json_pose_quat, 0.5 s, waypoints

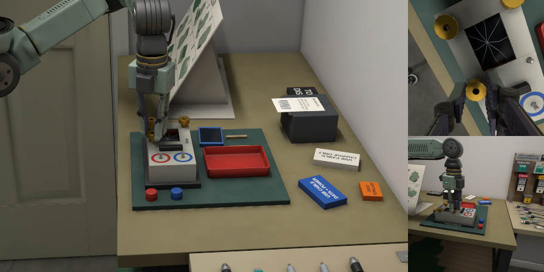R 476 -339 104, 0 0 -100, 67 -75 0, 22. Camera -84 -1502 767, 45 76 -47, 87 -50 2
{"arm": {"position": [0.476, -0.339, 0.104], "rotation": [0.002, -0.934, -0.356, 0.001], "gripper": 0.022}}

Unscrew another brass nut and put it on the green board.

{"arm": {"position": [0.481, -0.316, 0.131], "rotation": [0.000, -0.960, -0.279, 0.000], "gripper": 0.000}}
